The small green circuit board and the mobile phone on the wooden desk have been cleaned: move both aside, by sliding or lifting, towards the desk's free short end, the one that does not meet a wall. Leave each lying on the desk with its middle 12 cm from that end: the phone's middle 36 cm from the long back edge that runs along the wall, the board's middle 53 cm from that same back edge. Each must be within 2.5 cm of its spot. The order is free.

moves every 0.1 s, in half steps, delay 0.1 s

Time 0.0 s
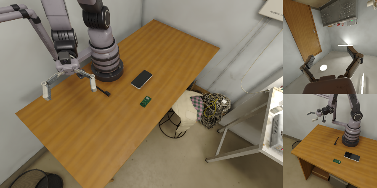C556 R460570293533514407593508535092

hold
R501504496501498502500
R503508490502496507500
R509514484504494514500
R514522479509490521500
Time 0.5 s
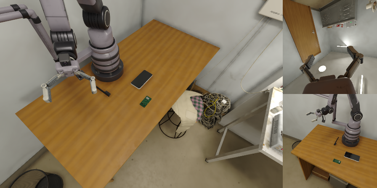C556 R460571292535516408592511536092

R520528481511486526500
R525530486513482529500
R529530492513480529500
R532530497513480529500
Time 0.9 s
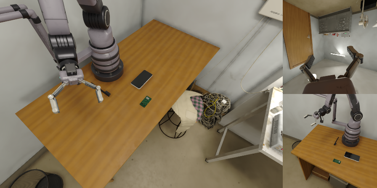C556 R465577288540531414584525548092

R534528503515480527500
R537528510517480528500
R539526515517480528500
R541526518517480528500
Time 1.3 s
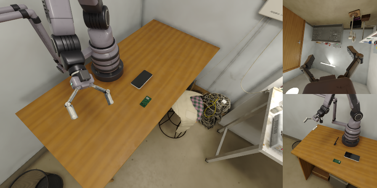C556 R473584290544549425569535564092

R542526522517480528500
R542524526517482528500
R543524531517484528500
R544526535519484530500
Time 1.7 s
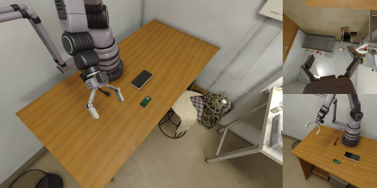C556 R482589295542567439551539577092

R543526539519486530500
R542526543516488532500
R543526545514490533500
R542528549514490533500
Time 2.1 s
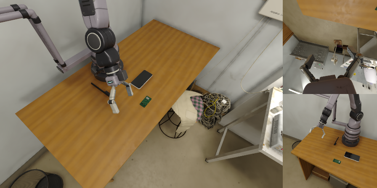C556 R491595304529583452533538586092

R541530555513492535500
R540532559509494536500
R541532561504496537500
R538532565500496537500
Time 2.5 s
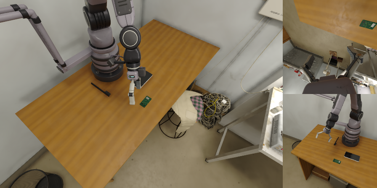C556 R500601316508591460517539591092

R535534568496494536500
R534538572494492536500
R532540578495488534500
R531542581495484532500
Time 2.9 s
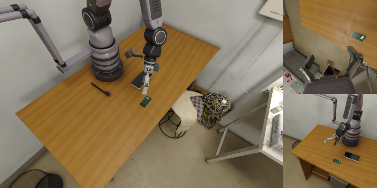C556 R508609331485588456501545589092

R529546583496480530500
R525548582501476527500
R521546581506472523500
R518544578512468518500
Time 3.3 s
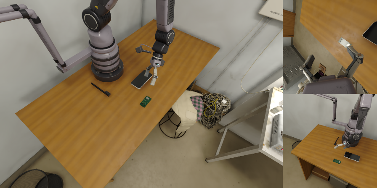C556 R513618349474583451476544587092

R513544572515468514500
R510544569518470511500
R508542567520470510500
R507540564521468508500
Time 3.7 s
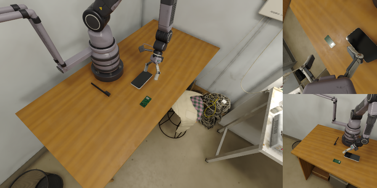C556 R516628365477586454452531582092

R505542564523468506500
R504544561523470506500
R500550558524470505500
R495558555524470505500
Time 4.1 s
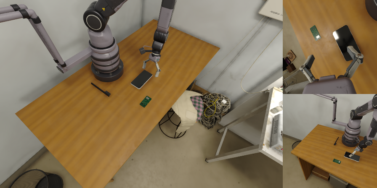C556 R517637379482591463432515572092

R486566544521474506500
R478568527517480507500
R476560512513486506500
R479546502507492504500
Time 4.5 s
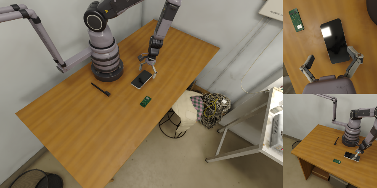C556 R513651387483595474420502560092

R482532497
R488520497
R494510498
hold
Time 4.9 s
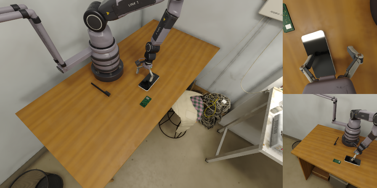C556 R509658386482595475419500558092

hold
hold
R507496496
R516492494500498500500
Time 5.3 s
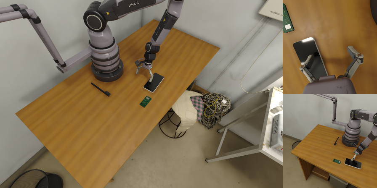C556 R509658386482595475419500558092

R531488492498496499500
R543486487499494498500
R552492485498494499500
R557500483498494499500
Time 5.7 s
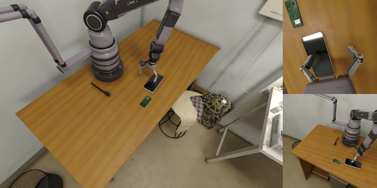C556 R517655384484595474417501556092

R552508485499496502500
R541510489
R527510493499498502500
R516508496
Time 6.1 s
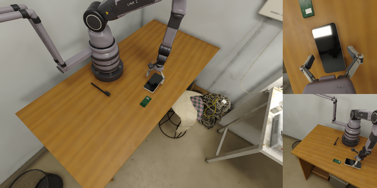C556 R527657381483595473416500554092

R509504498
hold
hold
hold
R492504498
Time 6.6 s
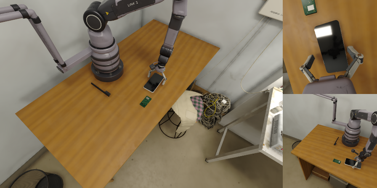C556 R529658381483595473415500553092

R486508498502500501500
R486510498
R492508498
hold
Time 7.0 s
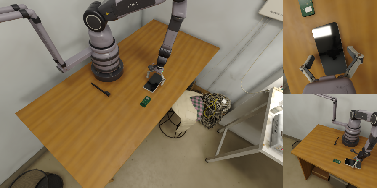C556 R526659380483595473415500553092

hold
hold
R500500500500500500468
hold
hold
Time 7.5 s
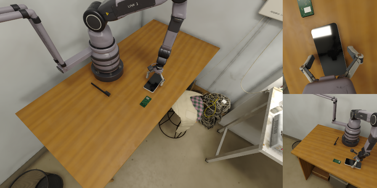C556 R526660380483595473415500553092

hold
hold
hold
hold
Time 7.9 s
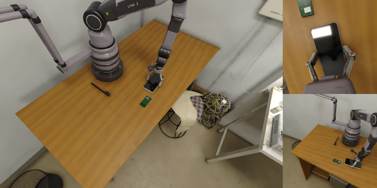C556 R526660380483595473415500553073

hold
R500496500
R500486500
R500472500
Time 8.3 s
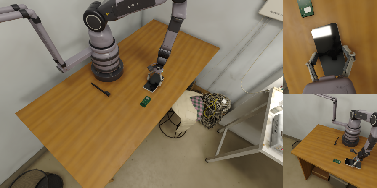C556 R526659380483595473415500553073

R500458500
R498456499
R500466500
R500480500
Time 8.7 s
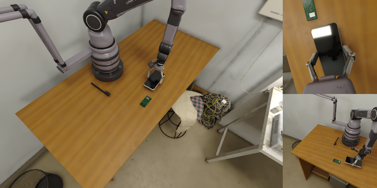C556 R526652380483595473415500553073

hold
hold
R500498500
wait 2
R491500487
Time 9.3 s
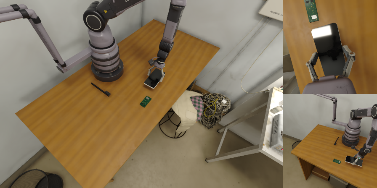C556 R526649380483595473415499553073

R483500472
R469498456
R457496440
R449496423498498501500
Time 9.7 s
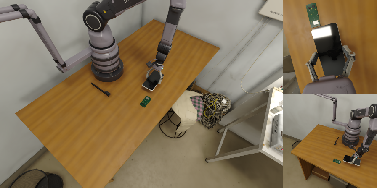C556 R522649375483595474415499553073

R441498415498496501500
R435498413498496499500
R433496415498496499500
R430496418498496499500
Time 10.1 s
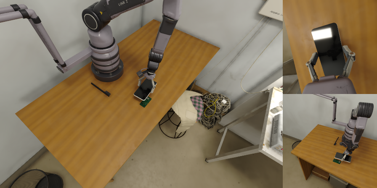C556 R510649357483595473414500552073

R426498423500494500500
R423498426499494502500
R418496429
R416496429498496501500
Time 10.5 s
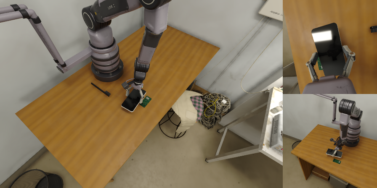C556 R494648340484595472412500548073

R418496431
R418496431500496500500
R418496431499496502500
R416496431498496501500
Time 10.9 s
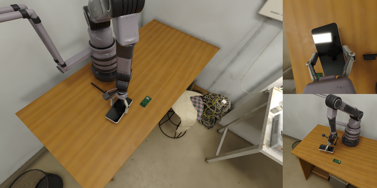C556 R476648324485595471411500546073

R416496431498496501500
R417496433499496502500
R418496431
R418498431500496500500
